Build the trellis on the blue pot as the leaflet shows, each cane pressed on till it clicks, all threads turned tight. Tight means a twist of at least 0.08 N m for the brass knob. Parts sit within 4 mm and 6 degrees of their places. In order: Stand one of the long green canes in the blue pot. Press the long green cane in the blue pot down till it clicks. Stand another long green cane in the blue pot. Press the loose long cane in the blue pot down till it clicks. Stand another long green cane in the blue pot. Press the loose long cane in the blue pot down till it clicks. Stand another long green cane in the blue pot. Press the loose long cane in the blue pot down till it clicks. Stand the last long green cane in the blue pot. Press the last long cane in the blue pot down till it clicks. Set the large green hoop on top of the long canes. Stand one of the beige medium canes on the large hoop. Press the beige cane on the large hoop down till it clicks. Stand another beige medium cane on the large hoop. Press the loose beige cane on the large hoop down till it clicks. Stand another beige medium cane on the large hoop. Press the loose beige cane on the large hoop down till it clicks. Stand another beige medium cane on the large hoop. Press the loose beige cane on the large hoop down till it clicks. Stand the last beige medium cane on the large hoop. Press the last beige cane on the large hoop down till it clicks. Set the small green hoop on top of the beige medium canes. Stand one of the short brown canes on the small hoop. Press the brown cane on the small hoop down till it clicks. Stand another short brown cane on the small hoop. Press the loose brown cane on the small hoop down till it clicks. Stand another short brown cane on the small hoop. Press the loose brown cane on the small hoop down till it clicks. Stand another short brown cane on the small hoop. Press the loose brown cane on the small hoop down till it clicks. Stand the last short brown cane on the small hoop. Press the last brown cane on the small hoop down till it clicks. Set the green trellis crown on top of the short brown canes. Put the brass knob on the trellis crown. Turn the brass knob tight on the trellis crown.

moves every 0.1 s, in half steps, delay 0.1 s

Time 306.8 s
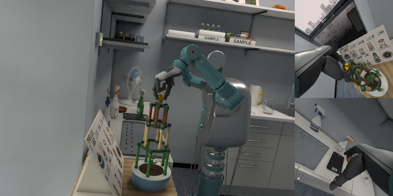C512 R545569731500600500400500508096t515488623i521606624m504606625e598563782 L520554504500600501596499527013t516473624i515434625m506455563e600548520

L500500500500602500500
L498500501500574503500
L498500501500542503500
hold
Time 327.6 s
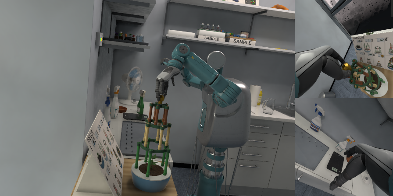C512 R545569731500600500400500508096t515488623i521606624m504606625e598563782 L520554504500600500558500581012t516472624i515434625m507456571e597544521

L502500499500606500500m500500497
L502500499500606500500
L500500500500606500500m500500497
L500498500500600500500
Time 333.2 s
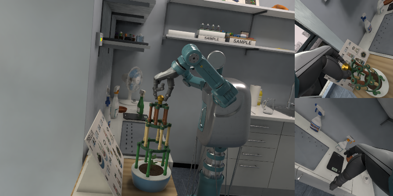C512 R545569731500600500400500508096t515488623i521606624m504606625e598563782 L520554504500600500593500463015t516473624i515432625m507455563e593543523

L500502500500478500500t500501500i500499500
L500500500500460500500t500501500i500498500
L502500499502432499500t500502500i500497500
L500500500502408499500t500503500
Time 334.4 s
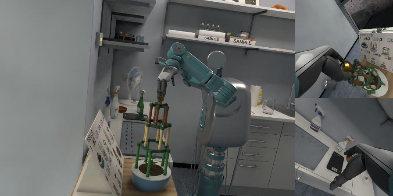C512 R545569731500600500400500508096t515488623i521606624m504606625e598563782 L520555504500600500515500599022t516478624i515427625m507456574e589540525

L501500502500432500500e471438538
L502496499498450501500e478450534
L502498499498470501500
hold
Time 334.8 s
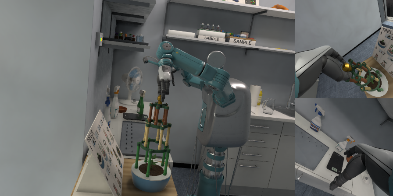C512 R545569731500600500400500508096t515488623i521606624m504606625e598563782 L520554504500600500479500598022t516478624i515427625m507456574e585531531

hold
L500500500500500500500
hold
Lt500499500i500501500
L500500500500504500500t500495500i500507500
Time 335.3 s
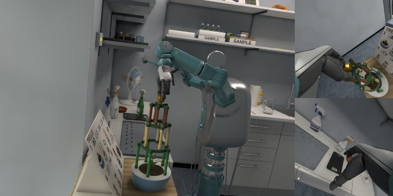C512 R545569731500600500400500508096t515488623i521606624m504606625e598563782 L520554504500600500476500597022t516478624i515427625m507456574e584530532

L500500500500508500500i500510500
L500500500500518500500t500495500i500505500
L498500501500530500500t499499500
L498502501502556499500t500492498i501508498m499500499
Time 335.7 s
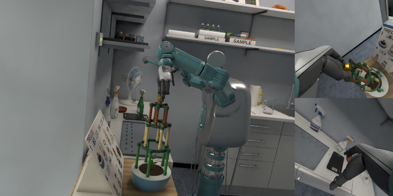C512 R545569731500600500400500508096t515488623i521606624m504606625e598563782 L520554504500600500486500599015t516475625i515433626m507456574e586532530

L500502500502584499500t500486496i502515495m500500497e548550457
L502500499501600502500t501482495i503519494
L502500499501604502500t501483495m500500497
L500498500500606500500t501482495i503518494m500500497e534554475
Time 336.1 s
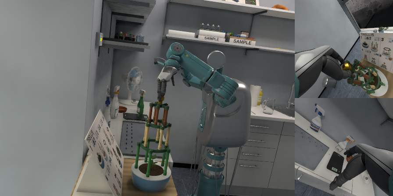C512 R545569731500600500400500508096t515488623i521606624m504606625e598563782 L520554504500600501545500589013t516473624i515434625m507456571e597543522

L500500500500606500500m500500497
L502502499500606500500m500500497
L500500500500606500500
L500498500500606500500m500500497
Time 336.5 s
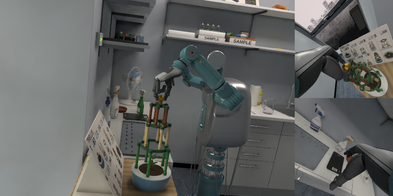C512 R545569731500600500400500508096t515488623i521606624m504606625e598563782 L520554504500600501595500532013t516473624i515435625m507456567e600549520

L500498500500604500500
L500500500498582501500m500500497
L498500501498550501500
L500500500498524501500
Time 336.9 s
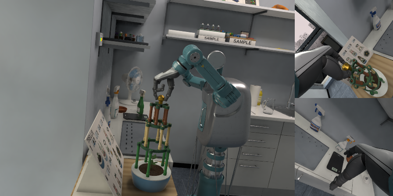C512 R545569731500600500400500508096t515488623i521606624m504606625e598563782 L520554504500600501596500472013t516473624i515435625m507456565e595544522

Lm500499499
L500500500500502500500
hold
hold
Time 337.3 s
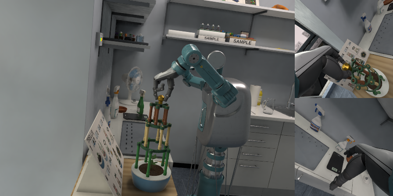C512 R545569731500600500400500508096t515488623i521606624m504606625e598563782 L520554504500600500592500462013t516473624i515435625m507455563e593543523

L501500502500496500500t501488497i502512497
L501500502500490500500t500497499i500503499
L500500500500478500500t500501500i500499500
L500500500500464500500t500501500i500499500
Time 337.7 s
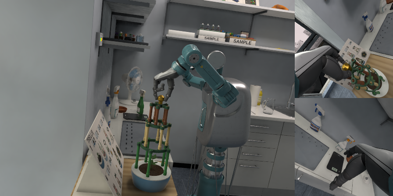C512 R545569731500600500400500508096t515488623i521606624m504606625e598563782 L520554504500600500594500467015t516474624i515434625m507455563e594544522

L502500499500436500500t500502500i500498500
L502500499500410500500t500502500i500498500
L500500500500396500500t500504500i500496500
L498498501500394500500i500497500
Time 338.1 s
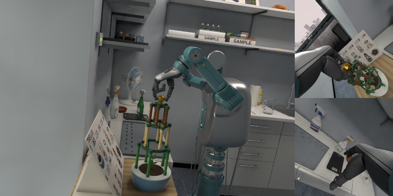C512 R545569731500600500400500508096t515488623i521606624m504606625e598563782 L521555504500600500596500527019t515477624i515430625m507455563e600549519

L498500501500394500500t500502500m500501503e488484507
L498500501501394502500m500501507
L500498500501394502500m500502507
L500500500500396500500i500499500m500500506
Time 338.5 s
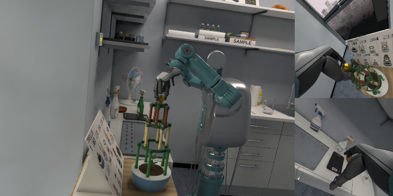C512 R545569731500600500400500508096t515488623i521606624m504606625e598563782 L521554504500600500550500587021t515479624i515428625m507457569e595545522

L497500500500406500500m499500505e449458532
L498502501500420500500m500500502e462442536
L500500500500430500500m500500502e470436540
L502498499500448500500e478450534
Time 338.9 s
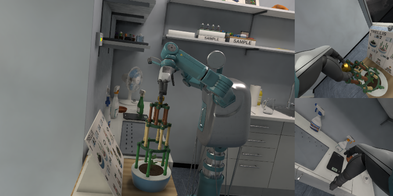C512 R545569731500600500400500508096t515488623i521606624m504606625e598563782 L520555504500600500491500600022t515479624i515427625m507457573e586534529

L500498500500468500500
L502500499500486500500
hold
hold
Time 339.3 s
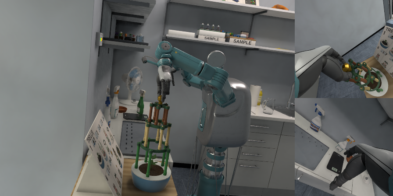C512 R545569731500600500400500508096t515488623i521606624m504606625e598563782 L520554504500600500476500597022t515479624i515427625m507457574e583530532

Li500501500
L498500501500504500500t500494500i500506500
L498500501500510500500t500492500i500508500
L500500500500522500500t500495499i501505499
L500500500500536500500t501489497i502511497m500500497
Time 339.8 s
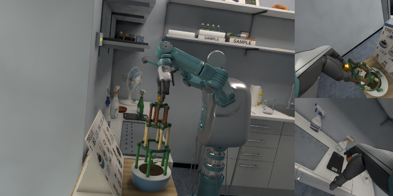C512 R545569731500600500400500508096t515488623i521606624m504606625e598563782 L520554504500600500481500598015t515474624i515432626m507457574e585531531

L500502500500564500500t501483495i502517495
L500500500500592500500i502517495m500500497e554558455
L500500500501604502500t501487497i502514497m500500497
L500500497501604502500t501485496i503515496m500500497
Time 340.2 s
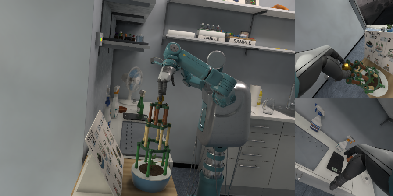C512 R545569731500600500400500508096t515488623i521606624m504606625e598563782 L520555505500600500533500594013t516473624i515434625m507457571e595541523

L500500500500606500500t501483495i503516495m500500497
L500500500500606500500m500500497
L502500499500606500500m500500497
L502500499500606500500
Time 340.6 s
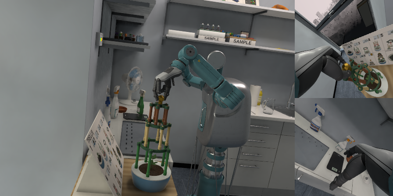C512 R545569731500600500400500508096t515488623i521606624m504606625e598563782 L520555504500600501589500545013t516473624i516434625m507457567e601548519

L500500500500606500500m500500497
L500500500498600501500
L498498501498574501500
L498498501498542501500m500498499
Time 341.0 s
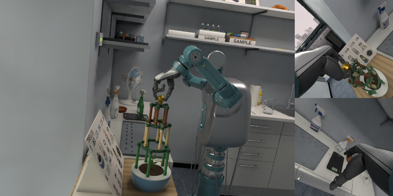C512 R545569731500600500400500508096t515488623i521606624m504606625e598563782 L520555504500600501596500474013t516473624i516434625m507457563e595543522

L500500500500518500500
Lt501489497i501510497
L500500500t500494499i500506499
hold
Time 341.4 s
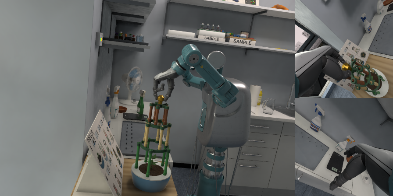C512 R545569731500600500400500508096t515488623i521606624m504606625e598563782 L520554504500600501592500462014t516473624i516433625m507455563e593542523

hold
hold
L500500500500496500500t500497499i500503499
L500500500500490500500t500499500i500499500
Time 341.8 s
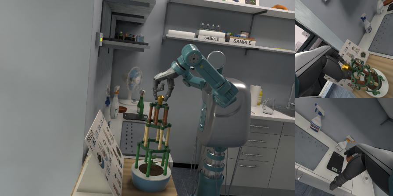C512 R545569731500600500400500508096t515488623i521606624m504606625e598563782 L520554504500600501593500463015t515473624i515433625m507455563e593542523

L500500500500478500500t500501500
L502500499500464500500t500502500i500498500
L502500499499436498500t500502500i500498500
L500500500499410498500t500503500i500497500
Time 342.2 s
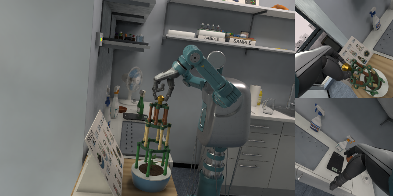C512 R545569731500600500400500508096t515488623i521606624m504606625e598563782 L520554504500600500598500482017t515475624i515431625m507455563e596545521

L498500501500396500500
L498500501501394502500t500502500i500498500m500501503
L500500500501394502500m500502507
L500500500500394500500t500501500m500502507
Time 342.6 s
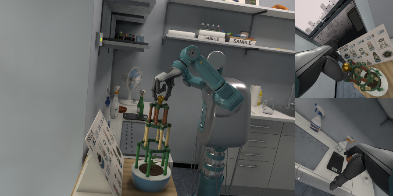C512 R545569731500600500400500508096t515488623i521606624m504606625e598563782 L520555504500600501579499561021t515478624i515428625m507456566e599548520

L500500500500394500500t500501500m500501507
L498500501500396500500m499500505e448460528
L498500501500406500500
L498500501499420498500e460444537
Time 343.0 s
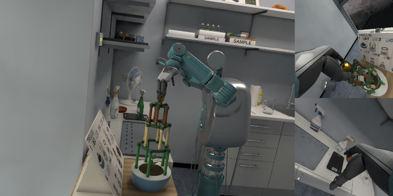C512 R545569731500600500400500508096t515488623i521606624m504606625e598563782 L520554504500600501517499599021t515478624i515427625m506457573e589541525

L500502500499430498500e470434540
L503496498498448501500e479448533
L502498499498468501500m500500501
Le493486510
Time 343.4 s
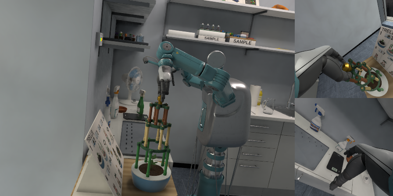C512 R545569731500600500400500508096t515488623i521606624m504606625e598563782 L521554504500600500478500597021t515478624i515427625m506457574e584531532

hold
L500498500501500502500
hold
Li500501500
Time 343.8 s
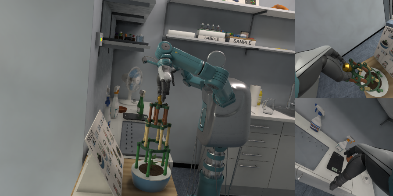C512 R545569731500600500400500508096t515488623i521606624m504606625e598563782 L520554504499600500476500597021t515478624i515427625m506457574e584530532

L500502500500504500500t500495500i500507500
L500502500500506500500t500493500i500508500
L500500500500516500500t500495500i500505499m500499500
L500500500500528500500t500501500i500501499
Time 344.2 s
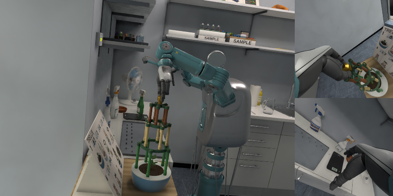C512 R545569731500600500400500508096t515488623i521606624m504606625e598563782 L520554504499600500479500598015t515474624i515432626m506457574e584530532

L500502500500554500500t501495499i501508498m500500499e534532468
L500500500500582500500t501488497i502515497m500500497
L500500500500600500500t501482495i502519495e550566456
L500500500500604500500m500500497
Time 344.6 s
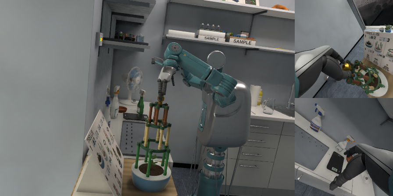C512 R545569731500600500400500508096t515488623i521606624m504606625e598563782 L520554504500600500526500597013t516474624i515435625m506457572e592536526

L502500499500604500500t501482495m500500497
L501500502500606500500i503517495m500500497
L500500500500606500500m500500497
L500500500500606500500m500500497
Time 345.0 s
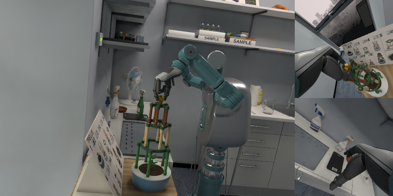C512 R545569731500600500400500508096t515488623i521606624m504606625e598563782 L520555504500600500586500552013t516473624i515435625m506456568e600547520

L500500500500606500500
L500500500500606500500m500500497
L500500500500586500500
L500500500498554501500
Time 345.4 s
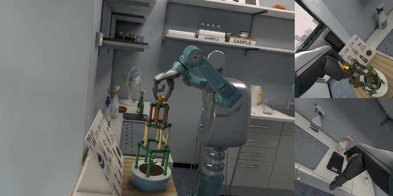C512 R545569731500600500400500508096t515488623i521606624m504606625e598563782 L520555504500600501598500479013t516473624i515435625m506456565e598546521

L500498500498526501500m500499498
hold
hold
hold
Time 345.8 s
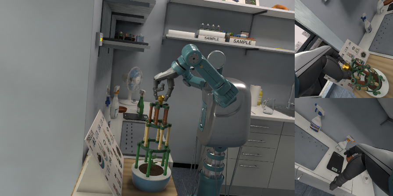C512 R545569731500600500400500508096t515488623i521606624m504606625e598563782 L520554504500600500593500462013t516473624i515435625m506455563e593542523

hold
L500502500500496500500t500487497i502512497
L500502500500490500500t500496499i500504499
L502500499500480500500t500501500i500499500
L500500500500464500500t501501500i500499500
L500500500499436498500t500502500i500498500
